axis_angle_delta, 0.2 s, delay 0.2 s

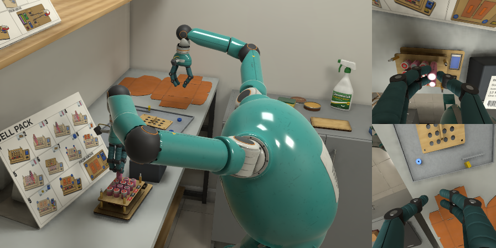R 426 -540 153, 1 0 -100, 95 -30 1, 22, tips 0 -20 145, 12 19 147, -12 19 146. L 459 201 113, -4 7 -100, -8 -99 -7, 8, tips 0 12 145, 12 -13 146, -12 -13 146. Base. Camera 28 1426 858, 17 -90 -41, -98 -21 6

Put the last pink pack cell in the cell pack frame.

right position: 0.0 0.0 0.0; gripper: 2.3; thumb: 0.0 0.0 0.0; index: 0.0 0.0 0.0; middle: 0.0 0.0 0.0
left position: 0.0 0.0 -1.2; gripper: 0.0; thumb: 0.0 -1.0 -0.4; index: 0.0 0.8 -0.3; middle: 0.0 0.8 -0.3
base: 0.0 0.0 0.0
